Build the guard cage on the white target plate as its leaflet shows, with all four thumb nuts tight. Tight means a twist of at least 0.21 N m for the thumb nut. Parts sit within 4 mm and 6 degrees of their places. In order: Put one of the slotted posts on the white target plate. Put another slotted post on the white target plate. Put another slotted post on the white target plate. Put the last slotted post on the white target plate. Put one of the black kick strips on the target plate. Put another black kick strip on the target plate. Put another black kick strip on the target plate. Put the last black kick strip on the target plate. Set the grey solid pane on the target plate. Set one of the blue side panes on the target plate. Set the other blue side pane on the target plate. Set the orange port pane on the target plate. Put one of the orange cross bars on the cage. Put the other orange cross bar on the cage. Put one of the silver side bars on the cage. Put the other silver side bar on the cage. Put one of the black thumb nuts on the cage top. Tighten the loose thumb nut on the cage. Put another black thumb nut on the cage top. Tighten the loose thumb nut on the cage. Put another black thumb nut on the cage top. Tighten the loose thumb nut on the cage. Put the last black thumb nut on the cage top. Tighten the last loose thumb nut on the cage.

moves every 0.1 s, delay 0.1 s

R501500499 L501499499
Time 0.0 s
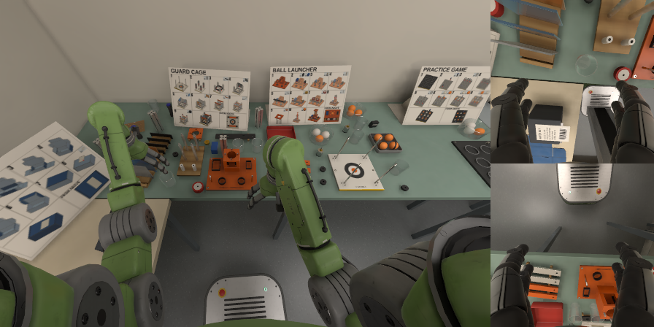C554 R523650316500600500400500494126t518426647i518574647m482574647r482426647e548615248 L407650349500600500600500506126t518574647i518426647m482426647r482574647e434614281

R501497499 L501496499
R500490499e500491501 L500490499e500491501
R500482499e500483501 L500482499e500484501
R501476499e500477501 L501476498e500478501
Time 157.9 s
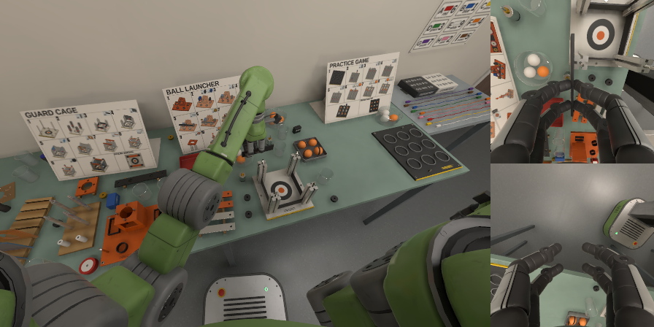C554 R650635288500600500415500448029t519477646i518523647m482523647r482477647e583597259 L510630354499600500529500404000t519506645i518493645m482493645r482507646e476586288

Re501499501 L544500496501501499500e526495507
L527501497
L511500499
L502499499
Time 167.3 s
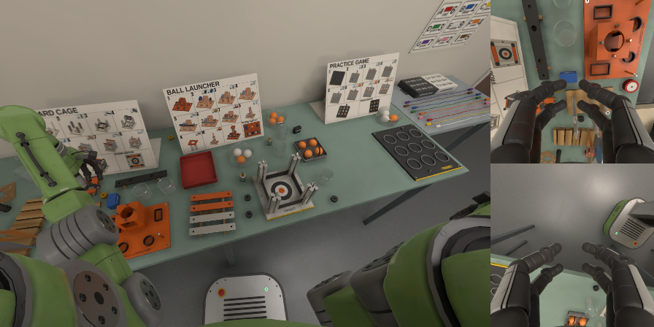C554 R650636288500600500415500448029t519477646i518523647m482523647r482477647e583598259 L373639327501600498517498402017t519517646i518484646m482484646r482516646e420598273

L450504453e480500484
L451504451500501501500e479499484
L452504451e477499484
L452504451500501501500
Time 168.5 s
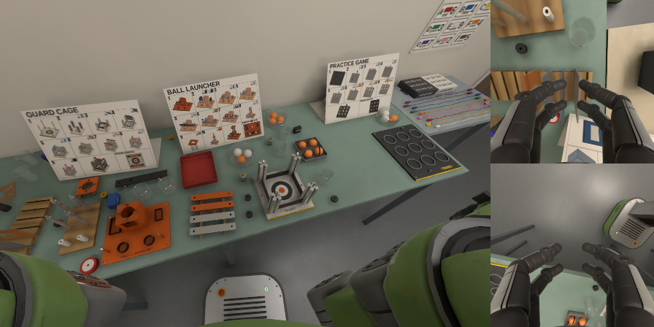C554 R650636288500600500415500448029t519477646i518523647m482523647r482477647e584598260 L310648269502600500513499401017t519517646i518484646m482484646r482516646e384594253

hold
hold
hold
hold
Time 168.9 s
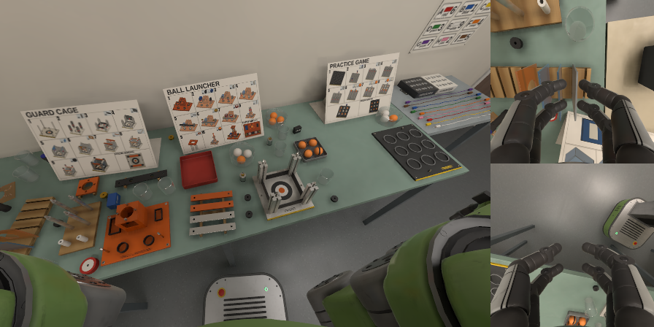C554 R650636288500600500415500448029t519477646i518523647m482523647r482477647e584598259 L308648268501600500513500401017t519517646i518484646m482484646r482516646e383594252

hold
L501500500
hold
L502499500
hold
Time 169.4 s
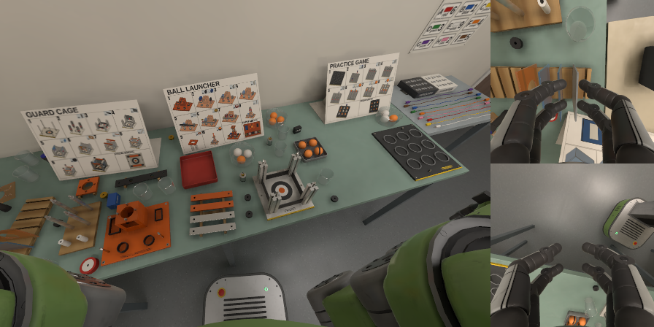C554 R650636288500600500415500448029t519477646i518523647m482523647r482477647e584598259 L308649268500600500513499401017t519517646i518484646m482484646r482516646e383595253

hold
hold
L496503494
L492508490500499500500
L493516491
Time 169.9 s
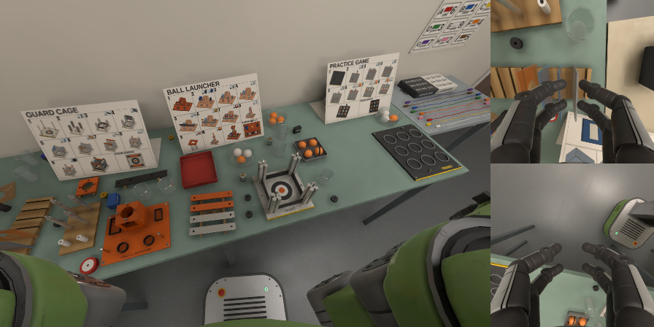C554 R650636288500600500415500448029t519477646i518523647m482523647r482477647e584598259 L308649268500600500513500401017t519517646i518484646m482484646r482516646e382595252

L497521494501499501500
L499519497
L500512499
L501506500
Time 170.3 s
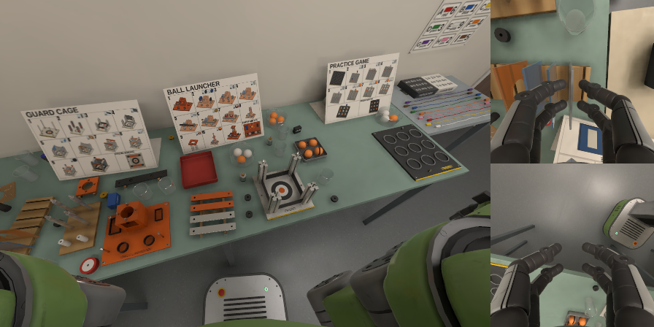C554 R650636288500600500415500448029t519477646i518523647m482523647r482477647e584598259 L306656265501600500514500401017t519517646i518484646m482484646r482516646e381597251

hold
hold
hold
hold
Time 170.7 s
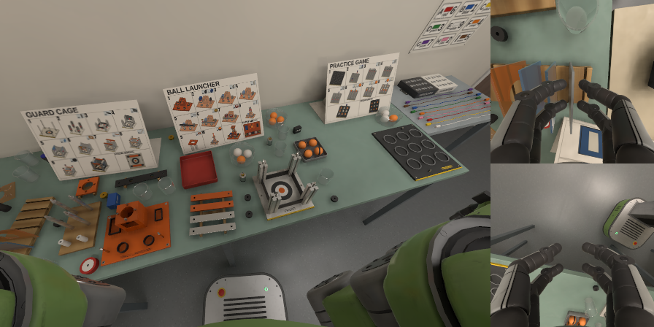C554 R650636288500600500415500448029t519477646i518523647m482523647r482477647e584598259 L306659265500600500514500401017t519517646i518484646m482484646r482516646e381598251

hold
L501499499
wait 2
L501499500t500495500i500504500m500504500r500496500
L500499501
L500499502i500504500
L500499502t500495500i500504500m500504500r500496500
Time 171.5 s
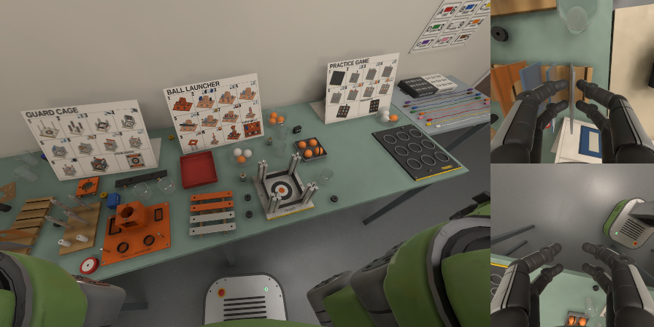C554 R650636288500600500415500448029t519477646i518523647m482523647r482477647e584598259 L305659266500600500514500401010t519512646i518487646m482487646r482513646e381598251

L501499501i500504500m500504500r500496500
Lt500495500i500504500
Lt500495500i500504500m500504500r500496500
Lt499500500i500499500m500501500r500496500
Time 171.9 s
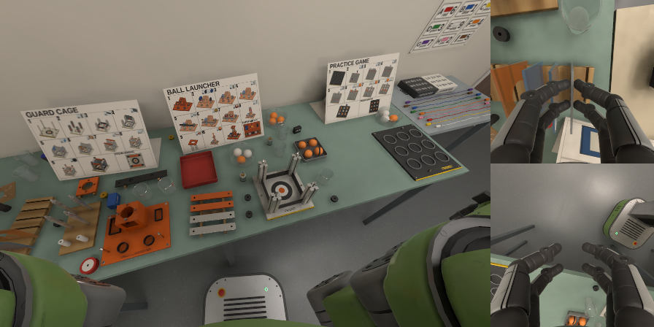C554 R650636288500600500415500448029t519477646i518523647m482523647r482477647e584598259 L305659266500600500514500401002t519508647i518490647m482490646r482509646e381598252

Lt500501500m500499500r500496500
L501498499t500494497i500508497m500508497r500494497
L500491500t500484493i500522490m500521490r500481490e500498501
L500481500t500477487i500532481m500532481r500471481e498495501
L500468499t500476485i500534478m500533478r500468478
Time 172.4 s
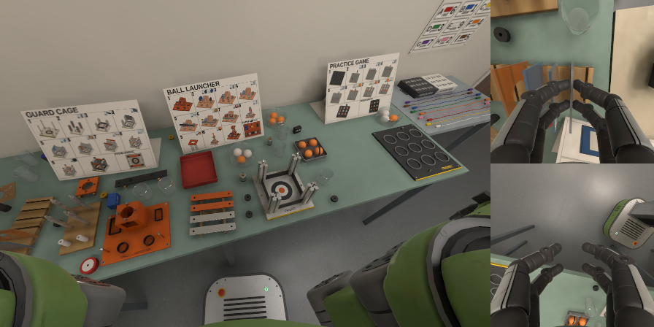C554 R650636288500600500415500448029t519477646i518523647m482523647r482477647e584598259 L306657267500600500514500401000t518506646i518491646m482491646r482507646e381598252

L501461499i500533479m500532479
L502468499t500477486r500469479
L502478501
L506480506r500469480
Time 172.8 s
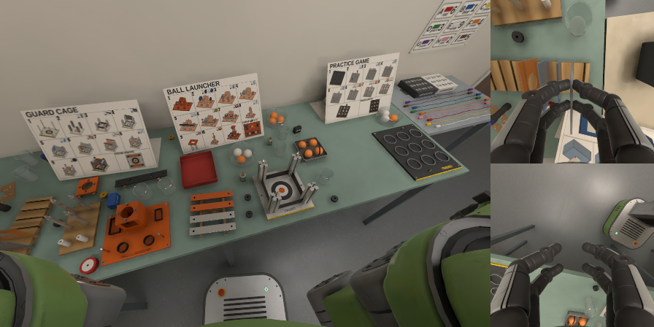C554 R650636288500600500415500448029t519477646i518523647m482523647r482477647e584598259 L305645267499600500514501401000t518505646i518492646m482492646r482506645e381592252

L511476514
L521470525499499499500
L529466536
L534471546500499500500
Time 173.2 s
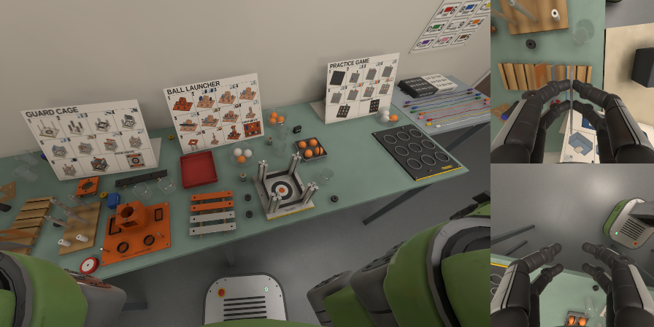C554 R650635288500600500415500448029t519477646i518523647m482523647r482477647e584598259 L311634273500600500515500401000t518505646i518492646m482493646r482506645e384587255

L536480552500498499500
L537488554e520497524
L537493555500499499500e519501525
L538496555e519498524
